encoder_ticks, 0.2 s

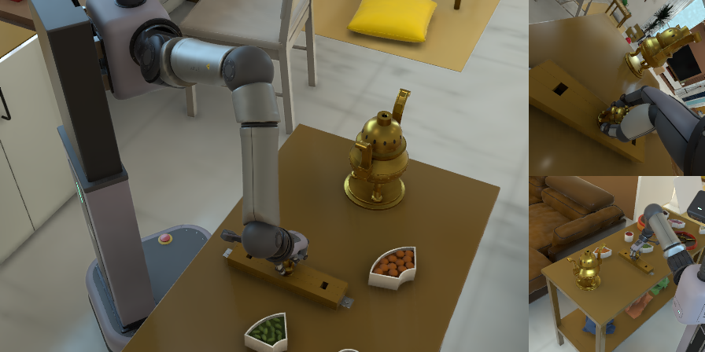R joints 150 58 -82 86 61 -72 -154, 144 -553 44, 0 0 -100, 91 41 0, 17, tips 13 20 104, 20 48 105, 5 51 105, -8 34 52. Torso joints 750. Base. Camera -262 -1276 1071, 32 65 -69, 89 -45 -1
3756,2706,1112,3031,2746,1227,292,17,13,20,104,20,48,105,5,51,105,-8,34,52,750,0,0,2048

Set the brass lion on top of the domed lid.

3766,2657,1082,3054,2745,1196,303,2,14,28,103,19,42,103,5,48,104,-8,34,50,750,0,0,2048
